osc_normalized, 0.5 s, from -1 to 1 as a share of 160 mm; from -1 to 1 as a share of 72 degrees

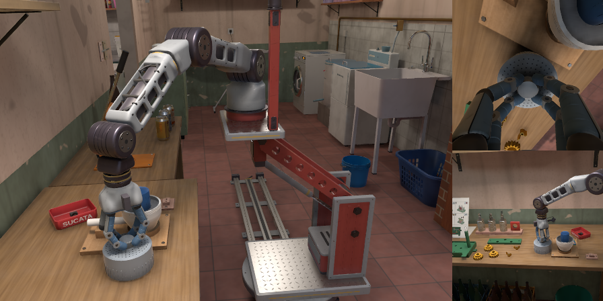R 585 655 80, 0 0 -100, -88 -47 0, 11, tips 20 -12 145, 18 15 145, -18 13 145, -18 -13 145. Camera 391 1418 577, -6 -93 -35, -100 8 -3

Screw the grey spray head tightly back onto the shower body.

[-0.010, -0.096, 0.565, -0.002, 0.003, 0.076, 1.00, -0.006, -0.015, 0.010, 0.000, 0.019, 0.013, 0.000, 0.022, 0.019, 0.000, -0.019, 0.013]
